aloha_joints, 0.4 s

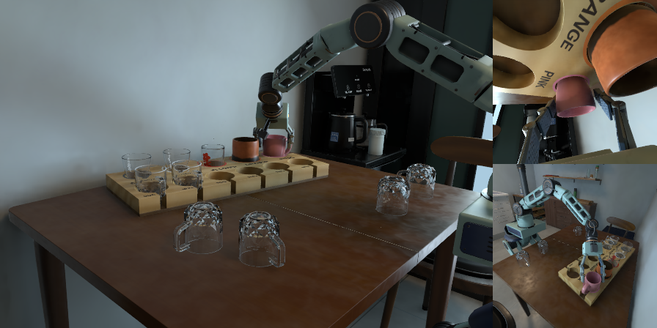R joints -8 56 -14 68 -45 39 88, 772 -167 87, 41 -60 -69, 82 58 -1, 87. Torso joints 240. Camera -81 898 373, 65 -71 -26, -73 -68 2
[-0.135, 0.977, -0.245, 1.183, -0.785, 0.679, 1.540, 0.63, 0.240]

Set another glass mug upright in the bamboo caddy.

[-0.147, 0.941, -0.247, 1.215, -0.784, 0.684, 1.542, 0.63, 0.240]
